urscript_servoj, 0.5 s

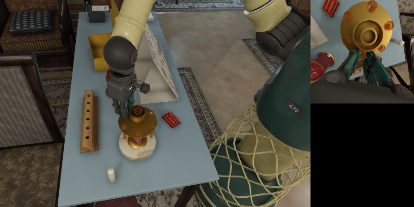R joints 146 36 17 114 -54 -51 -82, 671 -317 195, 1 0 -100, 89 46 1, 17. Torso joints 586. Base. Camera 850 91 747, -40 -52 -76, -84 53 7
servoj([2.5455, 0.6284, 0.2982, 1.9841, -0.9494, -0.8844, -1.4238])
rq_move(216)
set_torso([0.586])
set_base([0.000, 0.000, 0.0000])

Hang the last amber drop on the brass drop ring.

servoj([2.5236, 0.6315, 0.3014, 1.9863, -0.9707, -0.8671, -1.4085])
rq_move(255)
